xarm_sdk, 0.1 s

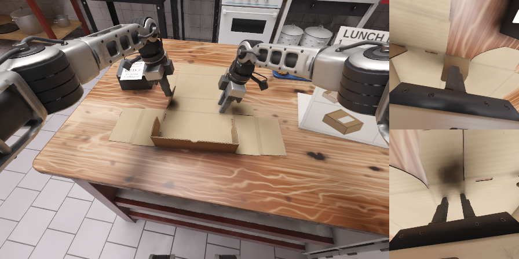R 585 -98 17, 0 27 -96, -100 -1 0, 30. L 608 93 59, -1 -20 -98, 99 -11 1, 0. Base. Head 0 52. Camera 113 0 473, 62 0 -78, 0 -100 0
right.set_servo_cartesian([585.1, -98.1, 16.6, -179.9, 15.4, -89.5])
right.set_gripper_position(230)
left.set_servo_cartesian([608.0, 92.6, 58.9, 179.5, 11.6, 83.6])
left.set_gripper_position(0)
base.move(0.0, 0.0, 0.0)
head.move(0.0, 51.6)

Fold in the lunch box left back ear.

right.set_servo_cartesian([584.7, -100.2, 2.9, -180.0, 15.0, -89.5])
left.set_servo_cartesian([607.9, 78.1, 46.8, 178.7, 14.0, 83.9])
head.move(0.0, 51.5)
